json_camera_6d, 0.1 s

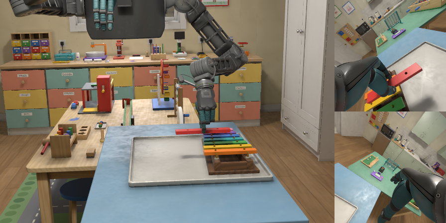R -169 -251 1268, 2 97 24, 6 24 -97, 96, tips 15 -12 123, 21 106 124, 4 106 125, -13 107 122. L 125 59 1514, 2 97 24, -7 -24 97, 11, tips 15 -29 125, 15 -65 125, 6 -45 63, -10 -42 56. Camera 555, -2 -97 -24
{"right": {"position": [-0.169, -0.251, 1.268], "rotation": [0.998, -0.036, 0.052, 0.059, 0.238, -0.970], "gripper": 0.096, "thumb": [0.015, -0.012, 0.123], "index": [0.021, 0.106, 0.124], "middle": [0.004, 0.106, 0.125], "ring": [-0.013, 0.107, 0.122]}, "left": {"position": [0.125, 0.059, 1.514], "rotation": [-0.998, 0.037, -0.059, -0.066, -0.235, 0.970], "gripper": 0.011, "thumb": [0.015, -0.029, 0.125], "index": [0.015, -0.065, 0.125], "middle": [0.006, -0.045, 0.063], "ring": [-0.010, -0.042, 0.056]}}

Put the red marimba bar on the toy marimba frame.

{"right": {"position": [-0.169, -0.251, 1.268], "rotation": [0.998, -0.036, 0.052, 0.059, 0.238, -0.969], "gripper": 0.096, "thumb": [0.015, -0.012, 0.123], "index": [0.021, 0.106, 0.124], "middle": [0.004, 0.106, 0.125], "ring": [-0.013, 0.107, 0.122]}, "left": {"position": [0.165, 0.072, 1.477], "rotation": [-0.998, 0.036, -0.052, -0.059, -0.234, 0.970], "gripper": 0.000, "thumb": [0.016, -0.041, 0.122], "index": [0.016, -0.055, 0.123], "middle": [0.006, -0.045, 0.063], "ring": [-0.010, -0.042, 0.056]}}
